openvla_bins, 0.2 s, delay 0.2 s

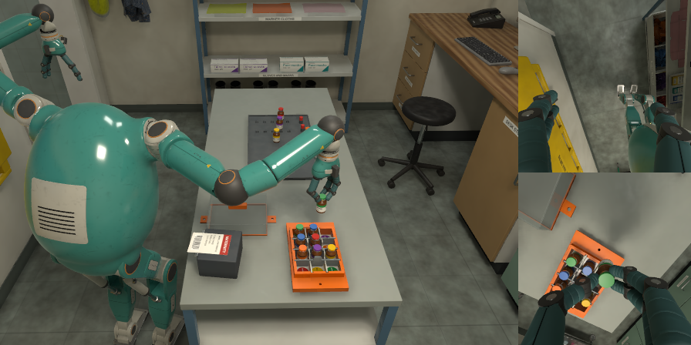R 187 71 1183, 0 79 61, 81 -35 46, 13, tips 0 -15 145, 12 14 146, -12 15 146. L -781 -386 1577, 0 80 61, 97 14 -19, 126, tips 0 75 145, 12 -74 147, -12 -74 147. Base. Camera 1772, 0 -80 -61

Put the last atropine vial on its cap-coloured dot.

133 150 99 127 133 130 0 128 128 128 128 128 128 128 128 128 128 128 128 128 128 128 255 128 128 128 128 128 128 128 128 128 128 128 128
